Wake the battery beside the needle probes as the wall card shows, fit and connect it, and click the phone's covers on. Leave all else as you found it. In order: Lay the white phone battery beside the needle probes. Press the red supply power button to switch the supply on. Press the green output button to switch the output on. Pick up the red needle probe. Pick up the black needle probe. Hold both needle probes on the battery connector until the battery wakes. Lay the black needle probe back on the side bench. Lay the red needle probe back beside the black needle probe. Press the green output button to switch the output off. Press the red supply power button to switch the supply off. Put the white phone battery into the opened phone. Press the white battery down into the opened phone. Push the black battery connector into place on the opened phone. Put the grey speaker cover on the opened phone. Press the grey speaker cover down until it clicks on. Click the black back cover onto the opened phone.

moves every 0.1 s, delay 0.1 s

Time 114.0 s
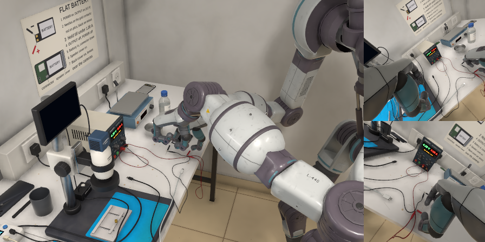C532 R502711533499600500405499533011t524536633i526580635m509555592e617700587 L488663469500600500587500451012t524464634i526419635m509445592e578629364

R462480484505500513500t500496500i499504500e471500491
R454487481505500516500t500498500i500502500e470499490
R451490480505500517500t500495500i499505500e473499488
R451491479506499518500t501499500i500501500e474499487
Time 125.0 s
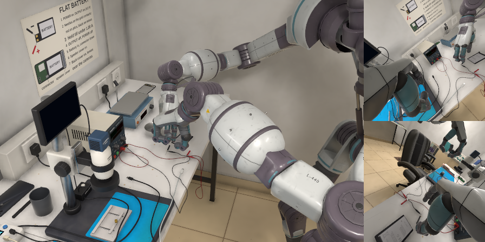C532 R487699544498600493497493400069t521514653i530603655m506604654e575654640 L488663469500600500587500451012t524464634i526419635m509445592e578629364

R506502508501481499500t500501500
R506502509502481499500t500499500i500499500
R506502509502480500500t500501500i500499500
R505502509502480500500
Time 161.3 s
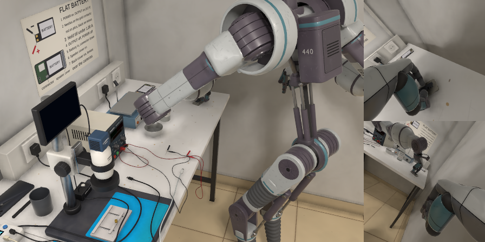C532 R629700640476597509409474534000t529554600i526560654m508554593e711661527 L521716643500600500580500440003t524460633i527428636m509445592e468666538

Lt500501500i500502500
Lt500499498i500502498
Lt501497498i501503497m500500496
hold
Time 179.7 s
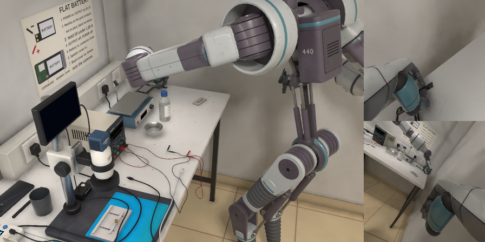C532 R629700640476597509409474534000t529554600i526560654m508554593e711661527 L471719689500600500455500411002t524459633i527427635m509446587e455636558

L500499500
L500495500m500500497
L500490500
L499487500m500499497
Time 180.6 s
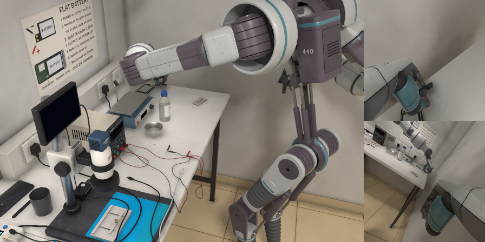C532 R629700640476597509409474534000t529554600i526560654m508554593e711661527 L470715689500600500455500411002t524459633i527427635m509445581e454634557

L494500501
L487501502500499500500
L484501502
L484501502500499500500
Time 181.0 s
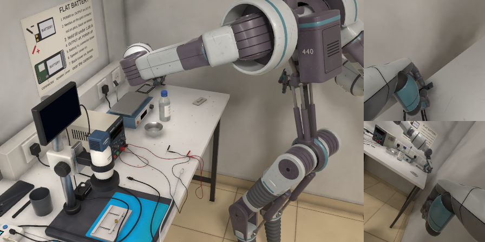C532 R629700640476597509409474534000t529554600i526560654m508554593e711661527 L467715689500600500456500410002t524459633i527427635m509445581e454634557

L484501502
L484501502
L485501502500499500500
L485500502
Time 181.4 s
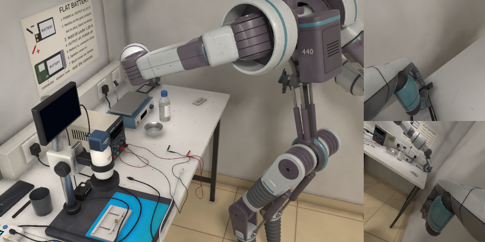C532 R629700640476597509409474534000t529554600i526560654m508554593e711661527 L460715690500600500456500410002t524459633i527427635m509445581e455634559

L485501502e500496504
L486502502500499501500e501497504
L490503502e503499504
L493502503e504500505
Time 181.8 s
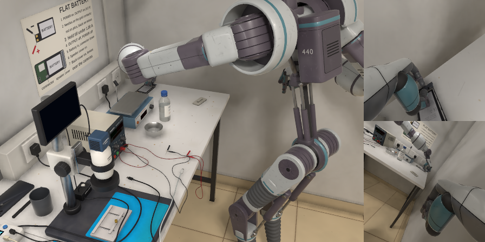C532 R629700640476597509409474534000t529554600i526560654m508554593e711661527 L454716691500600500458500409002t524459633i527427635m509445581e456634561

hold
hold
hold
L499500500
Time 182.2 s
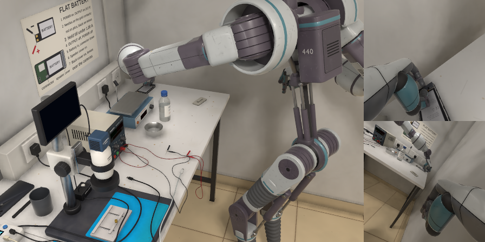C532 R629700640476597509409474534000t529554600i526560654m508554593e711661527 L453717692500600500458500409002t524459633i527427635m509445581e457634562

hold
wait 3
L500501499
L500502499
L500503500
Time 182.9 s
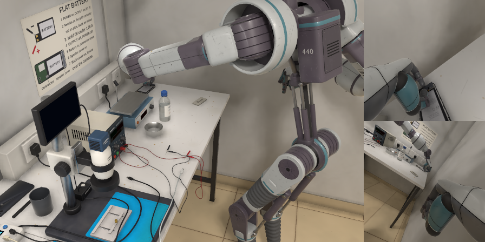C532 R629700640476597509409474534000t529554600i526560654m508554593e711661527 L453717692500600500458500409002t524459633i527427635m509445581e457634562

L501503500
L501502500
hold
hold
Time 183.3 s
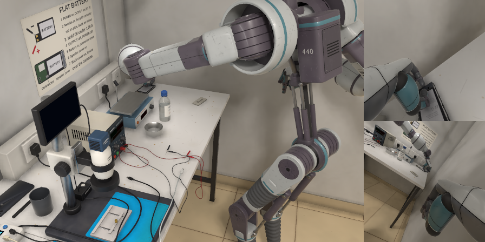C532 R629700640476597509409474534000t529554600i526560654m508554593e711661527 L453718692500600500458500409002t524459633i527427635m509445581e457634562

hold
hold
Lt500498499i500502499
Lt500499500i500501500
Lt500501500i500499500
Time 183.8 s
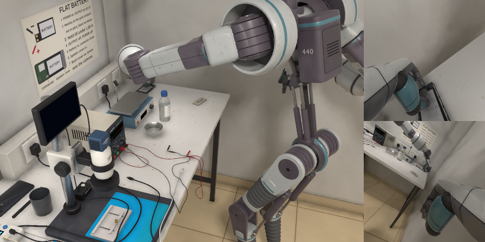C532 R629700640476597509409474534000t529554600i526560654m508554593e711661527 L453718692500600500458500409002t524459633i527427635m509445581e457634562

hold
Lt500502500i500498500
Lt500502500
Lt500502500
hold
Lt500503500i499497500
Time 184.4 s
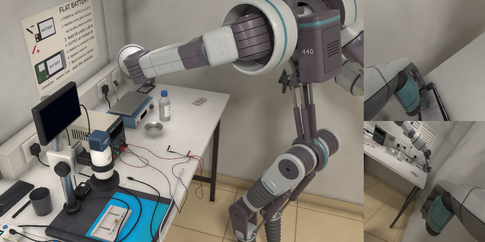C532 R629700640476597509409474534000t529554600i526560654m508554593e711661527 L453718692500600500458500409005t524461633i527425635m509445581e457634562

Lt500503500
L500499500
Li500498500m500500502
Lt500502500i500497500m500501507
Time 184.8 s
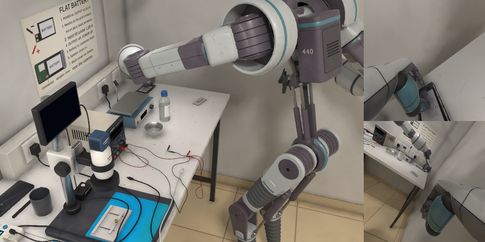C532 R629700640476597509409474534000t529554600i526560654m508554593e711661527 L453718692500600500458500409009t524464633i526422635m509445581e457634562

L500499500t500501500i500497500m500501509
L500494500m500500507
L500487500m500499505
L500482500
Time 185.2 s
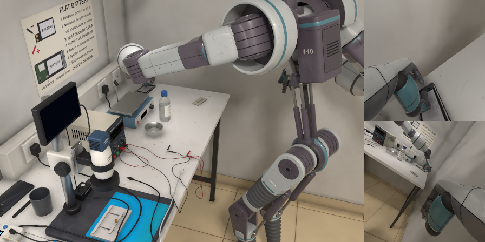C532 R629700640476597509409474534000t529554600i526560654m508554593e711661527 L453716692500600500458500409012t524465633i526419636m509446590e457634562

L500481500
L500485500
L499492500
L500499500
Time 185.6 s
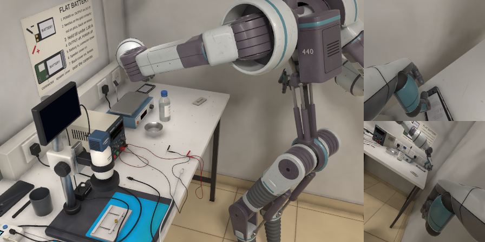C532 R629700640476597509409474534000t529554600i526560654m508554593e711661527 L453709692499600500458500409012t524465633i526419636m509445592e454631560

hold
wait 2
Lt505498501i499495502m499500502
Lt531483503i498476510m499501519
Lt553462494i501444508m497464555
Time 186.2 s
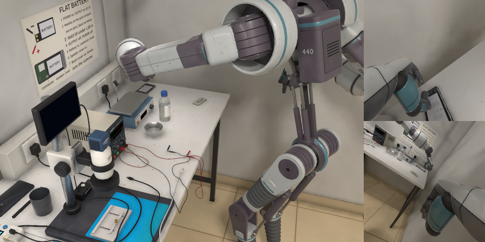C532 R629700640476597509409474534000t529554600i526560654m508554593e711661527 L453709692500600500458500409012t528463634i525415637m508446594e454631560

Lt553442477i509426491m497400552
Lt526434462i509441481m499377513
Lt497445463i510469482m501412480
Lt484466476i505488490
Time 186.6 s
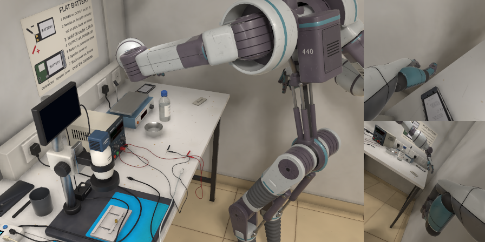C532 R629700640476597509409474534000t529554600i526560654m508554593e711661527 L453709692500600500458500409040t590395607i533335631m506335646e454631560

Lt492487490i501500501m500493494
Lt496506505i493527521m499526516
Lt493526516i489568532m499584518
Lt480543516i491594522m502617477
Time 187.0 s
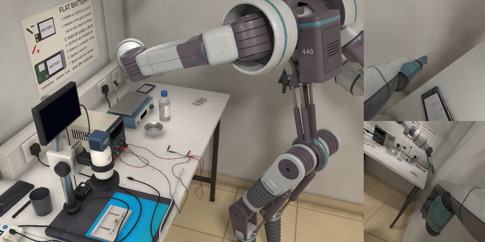C532 R629700640476597509409474534000t529554600i526560654m508554593e711661527 L453709692500600500458500409017t575379597i531347641m505337646e454631560

Lt465552504i497574506m503589444
Lt466544494i501541496m504538448
Lt475528492i501513498
Lt489511496i500505499m500501492
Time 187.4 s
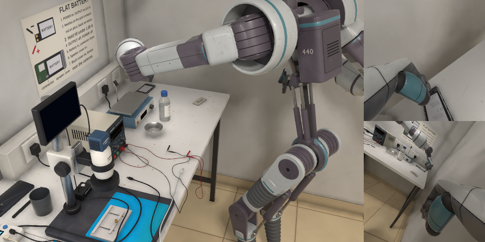C532 R629700640476597509409474534000t529554600i526560654m508554593e711661527 L453709692500600500458500409000t539437605i525433655m508445598e454631560

Lt496503496
L499502499t498502499
L498507496t498502499
L497508495i500502499
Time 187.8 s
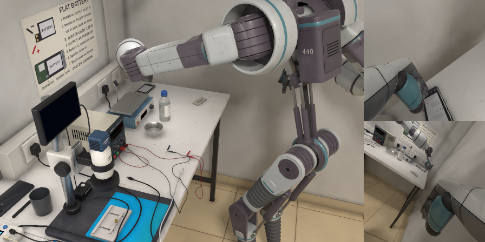C532 R629700640476597509409474534000t529554600i526560654m508554593e711661527 L453710691500600500458500409000t531444600i525437655m508445593e454631560

Li500502499
Li500503499
hold
Li500501500
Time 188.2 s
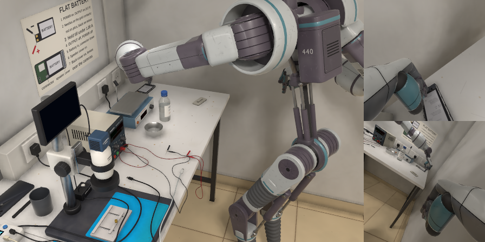C532 R629700640476597509409474534000t529554600i526560654m508554593e711661527 L452711690500600500458500409000t530445600i526440654m508445593e454632559

hold
Li500501500
hold
Li500501500
L500501500
L500502500
L500504499
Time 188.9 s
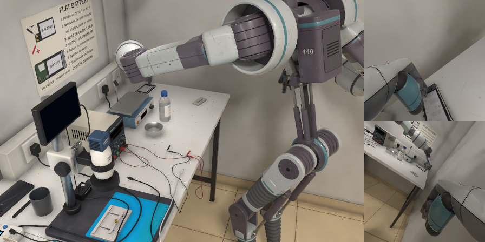C532 R629700640476597509409474534000t529554600i526560654m508554593e711661527 L452711690500600500458500409000t530445600i526440654m508445593e454632559

L500504500e500499500
L499504500e500499501
hold
hold
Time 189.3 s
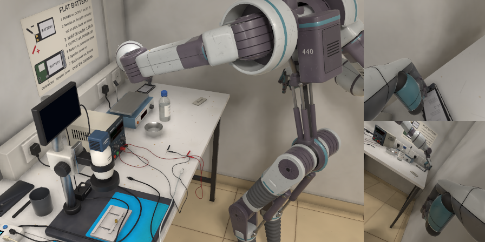C532 R629700640476597509409474534000t529554600i526560654m508554593e711661527 L452713690500600500458500409000t530446600i526440654m508445593e454632560

L500504499
L500505499
L500506499
L500507499
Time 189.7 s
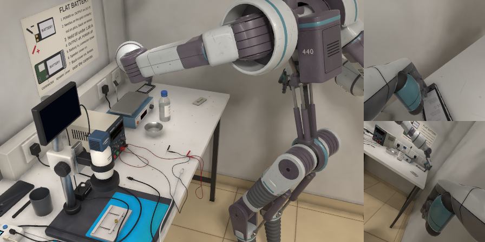C532 R629700640476597509409474534000t529554600i526560654m508554593e711661527 L452713690500600500458500409000t530446600i526441654m508445593e455632560

L500509499
hold
hold
Li500498501
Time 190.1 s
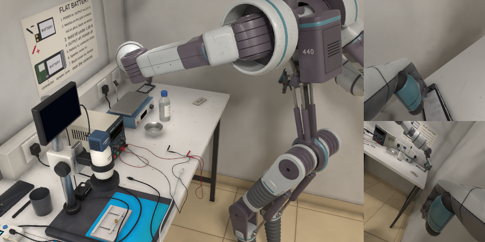C532 R629700640476597509409474534000t529554600i526560654m508554593e711661527 L452713691500600501458500409000t530446600i526442653m508445593e455632560

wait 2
L499510498
L499511498
L499511498
Li499498501
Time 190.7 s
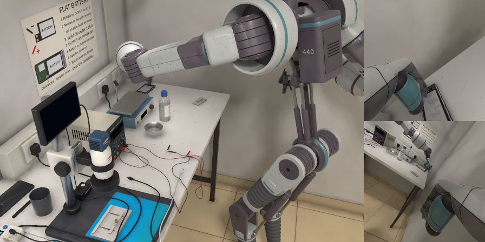C532 R629700640476597509409474534000t529554600i526560654m508554593e711661527 L452713691500600501458501409000t530446600i526442653m508445593e455633560

hold
Li499496501
hold
Li499496501
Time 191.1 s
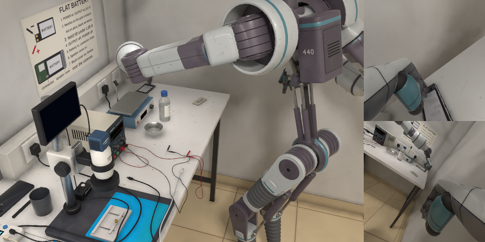C532 R629700639476597509409474534000t529554600i526560654m508554593e711661527 L452713691500600501458501409000t530446600i526442653m508445593e455633560

Li499495502
L499507499
L499504498
L499500498i499496501
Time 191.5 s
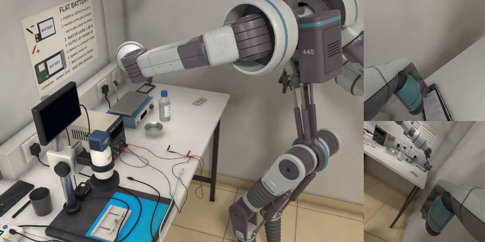C532 R629700640476597509409474534000t529554600i526560654m508554593e711661527 L452713691500600500458500409000t530446600i526441653m508445593e455633560

L500497499500500500500i499496501
L499497500i499496501
L498498501i500502500
Li501505499
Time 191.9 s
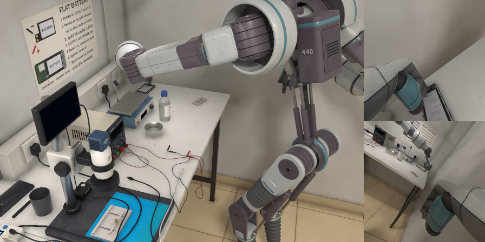C532 R629700640476597509409474534000t529554600i526560654m508554593e711662527 L452711690500600500458500409000t530445600i525436655m508445593e454632559

Li501504499
L500504500
L500506500
L500505500
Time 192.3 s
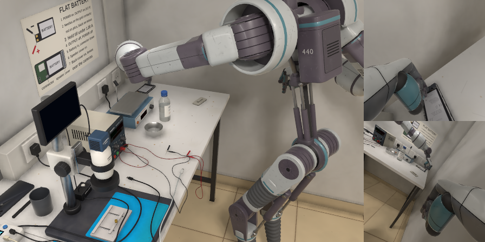C532 R629700640476597509409474534000t529554600i526560654m508554593e711661527 L452712691500600500458500409000t530446600i526440654m508445593e454632560

L500502500
L500504499
L500505499
L500506500
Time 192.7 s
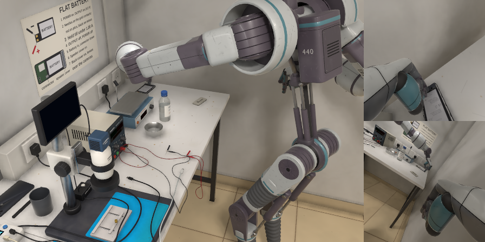C532 R629700640476597509409474534000t529554600i526560654m508554593e711661527 L452713691500600500458500409000t530446600i526440654m508445593e455633560

L500508500i499500500
L500509499
L499510498
hold
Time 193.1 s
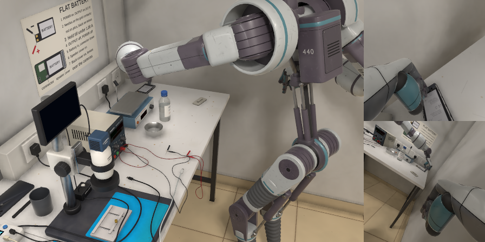C532 R629700640476597509409474534000t529554600i526560654m508554593e711661527 L452713691500600501458501409000t530446600i526442653m508445593e455633560

hold
Li499498501
hold
L499510499
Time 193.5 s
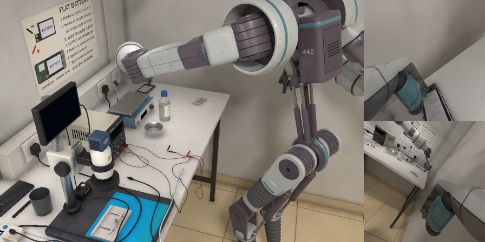C532 R629700640476597509409474534000t529554600i526560654m508554593e711661527 L452713691500600501458501409000t530446600i526442653m508445593e455633560

L499510499i499497501
hold
L499511498
L499512498
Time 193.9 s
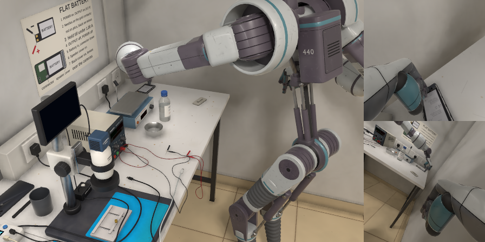C532 R629700640476597509409474534000t529554600i526560654m508554593e711661527 L452713691500600501458501409000t530446600i526442653m508445593e455633560

L498513498i499496501
hold
L498514498i499495501
L498513498
